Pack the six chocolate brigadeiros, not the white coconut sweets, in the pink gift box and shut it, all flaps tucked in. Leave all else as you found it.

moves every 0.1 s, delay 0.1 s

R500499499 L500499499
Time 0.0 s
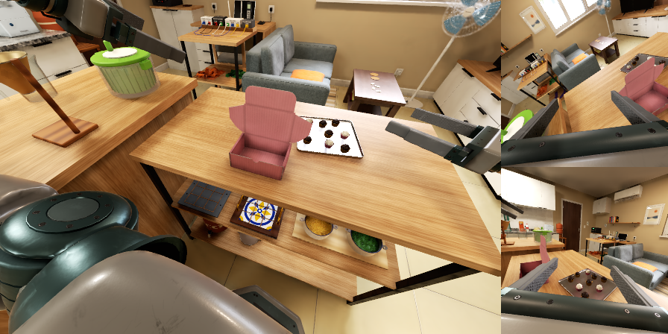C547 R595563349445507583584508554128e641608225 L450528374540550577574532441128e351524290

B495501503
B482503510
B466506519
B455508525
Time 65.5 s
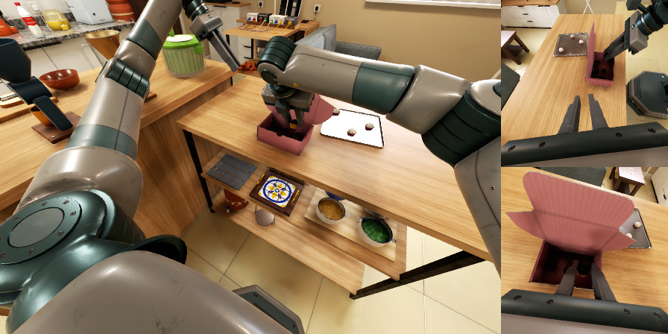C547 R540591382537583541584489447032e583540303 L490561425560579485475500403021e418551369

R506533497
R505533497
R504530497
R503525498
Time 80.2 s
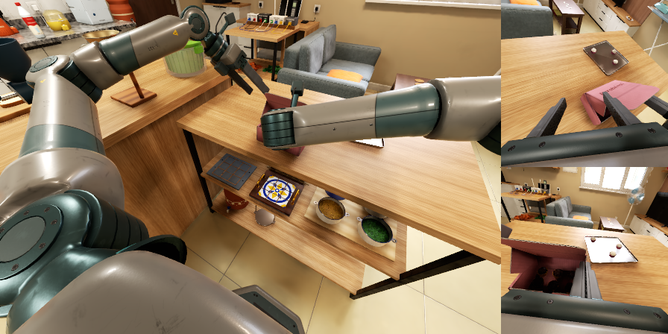C547 R548585376549545575583502444001e591530298 L511575410569572506548461422090e398546360

L530500495487517494500
L530502492486518496500
L533506488486518497500
L537511484486518498500
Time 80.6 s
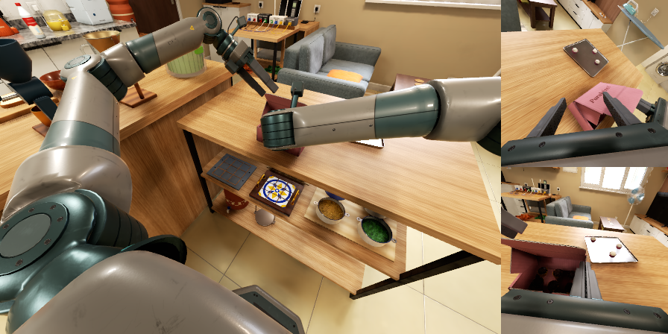C547 R548586376549545575583502444001e591530298 L522576408571566477526444422090e413548368

L540517481488515499500
L540523479491511500500
L533526479495506501500
L522524481
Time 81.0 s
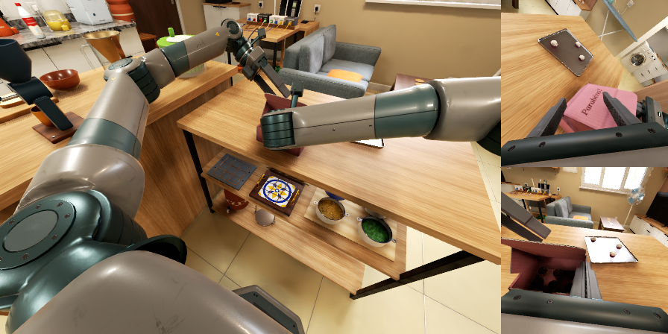C547 R548586376549545575583502444001e591530298 L534582402567562459515435426090e428552372

R500504499 L512519484500501500500
R499506498499499500500 L506514488502502499500
R499509497500499500500 L503510491503503498500
R498511497500499500500 L501506494504504497500
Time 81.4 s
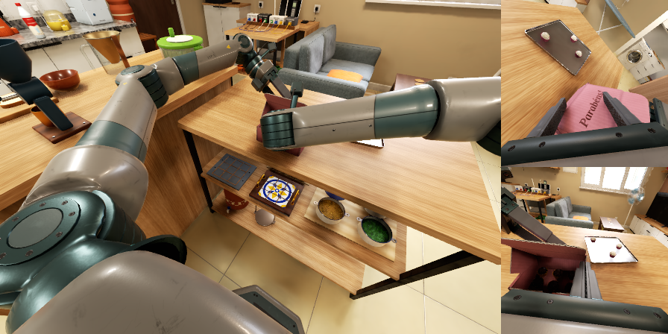C547 R548586376549544575583502444001e590531299 L538588397566562458513435425090e428555373

R498511497500499500500 L500504495505504497500
R498512497500499500500e495502502 L499504495505505497500
R499512497500499500500e494498501 L499504495506505497500e500501499
R499512498500499500500e493495501 L499504496505505497500
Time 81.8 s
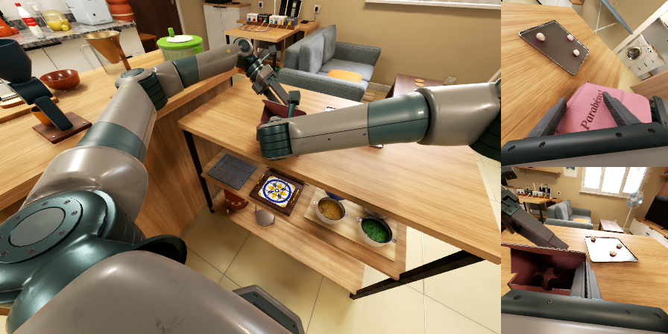C547 R547589375550541576583502444002e588531300 L539590396567561457507438422090e427557372

R500510498500499500500e495496501 L500503496505504498500
L500502497
L500501498
hold
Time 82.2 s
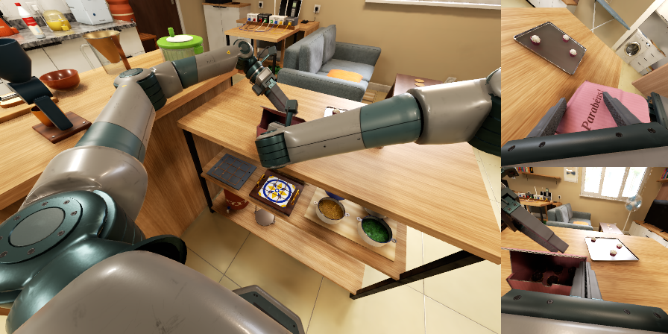C547 R547591374550538578583503445001e587530300 L539591395567561457502442419090e426556372

hold
R500503500497500501515
hold
hold
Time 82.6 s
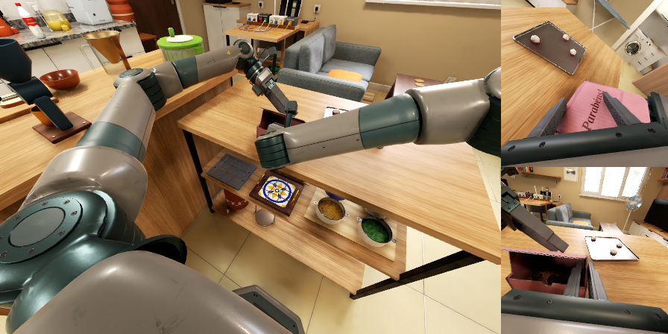C547 R546592374550539577583502444016e586530300 L538591395566562457502442419090e426556372

hold
R497496493
R491492484e497492499
R484486474e487477498
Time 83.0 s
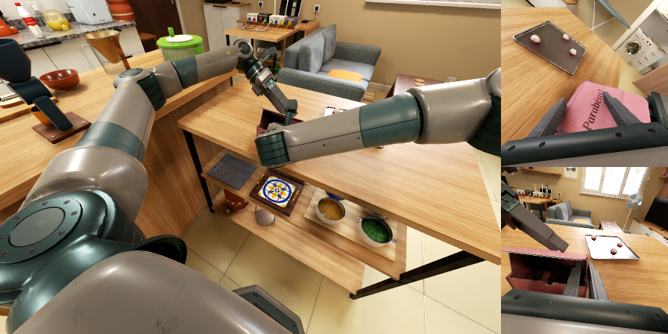C547 R545591373550540577583502445016e586529300 L538591395566562458502442419090e426556372

R478481466499500501500e483470497
R472476463495500503500e484471496
R466472463489499505500e483466493
R465468472483499508500e487461489 L501499499500500500500
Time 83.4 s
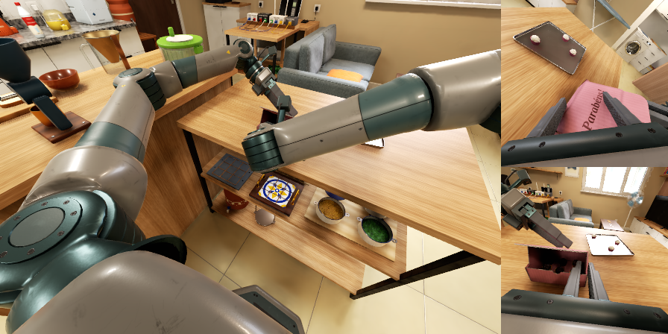C547 R536583361548546575584502445016e580518298 L538591395566562458502442419090e426556372

R469467486480499510500e494467488
R473467500479500512500e500480491
R477469509480500513500e502491495
R480472517480500513500
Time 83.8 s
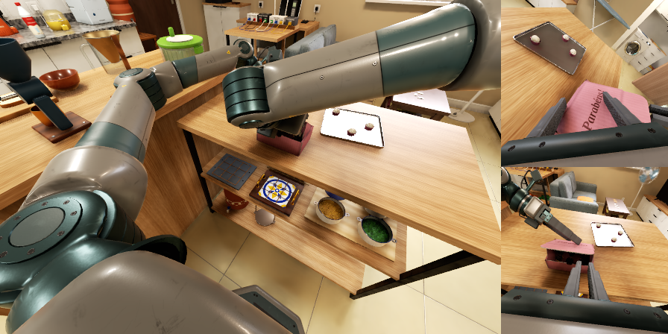C547 R526572360540568561584499445016e579509295 L539591395566561457502442419090e427556372

R484477523480499513500 L500499498
R489484530481499513500
R494491535482499513500
R497496534484500511500
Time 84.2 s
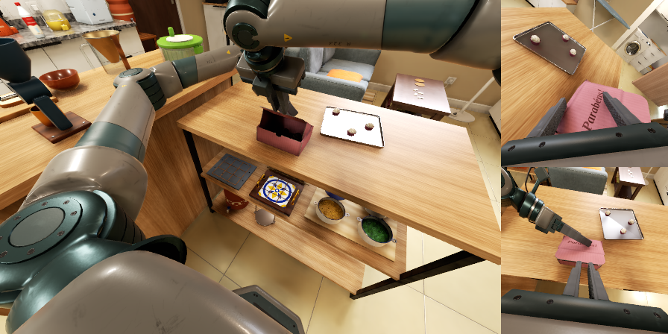C547 R522566371527588540584500446016e576511297 L538591395566562457502442419090e426556372

R498498528487500509500
R499498518492500506500
hold
L500499498
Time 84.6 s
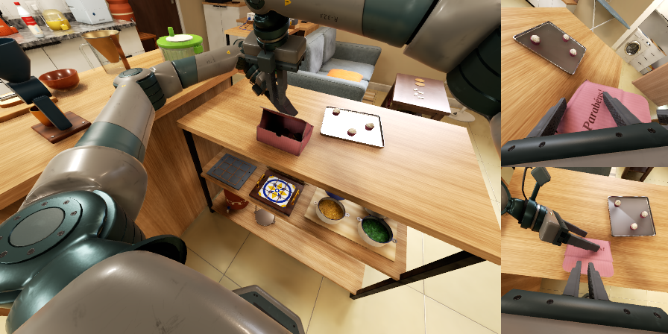C548 R521566377520593531584500446016e571515299 L539591395566561457502442419090e426556372

hold
hold
hold
R497506494
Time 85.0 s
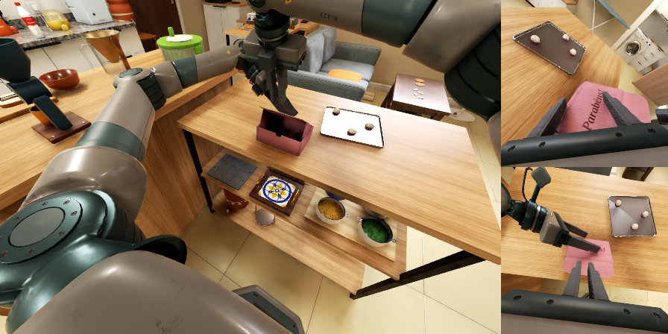C547 R521566377520593532584500446016e571515299 L538591395566561457502442419090e426556372

R494512489
R492518485501500499500
R492520485502500499500
R492519486504500497500
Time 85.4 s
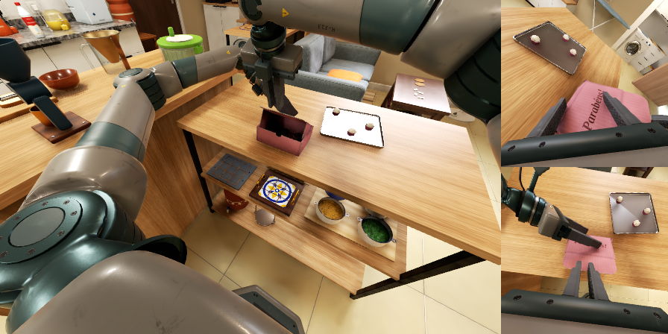C547 R519572373521592533584500446016e572517300 L538591395566561457502442419090e426556372

R494518488506500497500
R495516491507500496500
R497514493508500495500
R498511495508500495500
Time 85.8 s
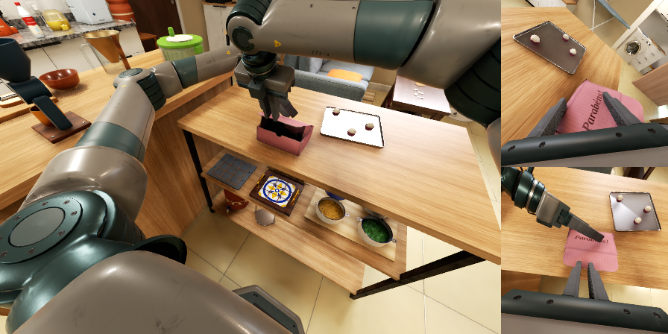C547 R517577371525588540584500446016e573518300 L538591395566562457502442419090e426556372

R499509496508500495500
R499508497508500495500
R500507498508500495500
R501508499508500495500
